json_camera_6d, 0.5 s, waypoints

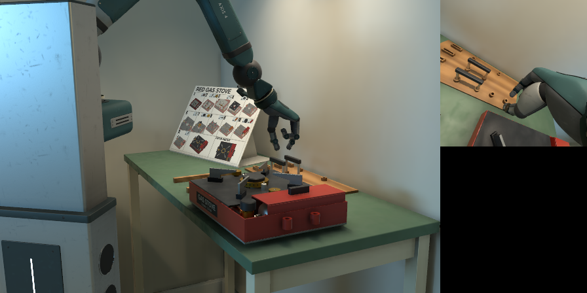R 177 -3 1278, 0 96 27, 97 -6 22, 9, tips 15 30 124, 16 64 125, 6 44 74. Base. Camera 383, -1 -98 -19
{"arm": {"position": [0.177, -0.003, 1.278], "rotation": [-0.224, -0.262, 0.939, 0.975, -0.055, 0.217], "gripper": 0.009, "thumb": [0.015, 0.030, 0.124], "index": [0.016, 0.064, 0.125], "middle": [0.006, 0.044, 0.074]}, "base": [0.000, 0.000, 0.000]}

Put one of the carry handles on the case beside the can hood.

{"arm": {"position": [0.178, -0.016, 1.389], "rotation": [-0.396, -0.245, 0.885, 0.918, -0.091, 0.385], "gripper": 0.014, "thumb": [0.015, 0.026, 0.125], "index": [0.016, 0.067, 0.125], "middle": [0.006, 0.044, 0.075]}, "base": [0.000, 0.000, -0.001]}
